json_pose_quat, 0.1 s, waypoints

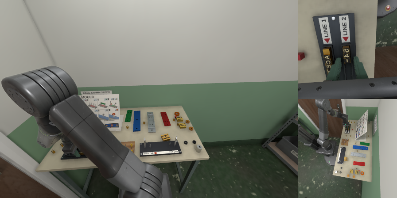R 308 403 34, 0 0 -100, -100 -1 0, 28. Base. Camera -81 -4 678, 83 -6 -56, -7 -100 0
{"arm": {"position": [0.308, 0.403, 0.034], "rotation": [0.000, 0.709, -0.705, -0.001], "gripper": 0.028}, "base": [0.000, 0.000, 0.000]}

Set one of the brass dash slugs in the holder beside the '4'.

{"arm": {"position": [0.307, 0.404, 0.034], "rotation": [-0.003, 0.706, -0.708, 0.002], "gripper": 0.030}}
